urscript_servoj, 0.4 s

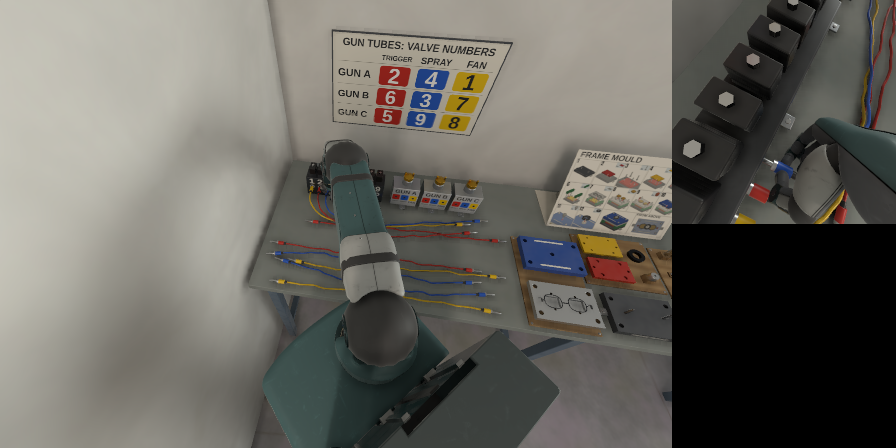R joints 29 81 59 31 122, 655 -303 43, 64 23 -73, -60 -45 -66, 0, tips 17 36 106, 18 57 108, 6 45 63. Torso joints 832. Base. Head -37 55. Camera -3 131 953, 46 -34 -82, -60 -80 0
servoj([0.5024, 1.4056, 1.0304, 0.5370, 2.1238])
rq_move(255)
set_thumb([0.017, 0.036, 0.106])
set_index([0.018, 0.057, 0.108])
set_middle([0.006, 0.045, 0.063])
set_torso([0.832])
set_base([0.000, 0.000, 0.0000])
set_head([-0.6379, 0.9607])

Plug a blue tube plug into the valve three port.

servoj([0.5071, 1.4717, 0.8722, 0.6283, 2.1196])
set_thumb([0.022, 0.062, 0.085])
set_index([0.025, 0.030, 0.086])
set_base([0.000, 0.000, 0.0001])
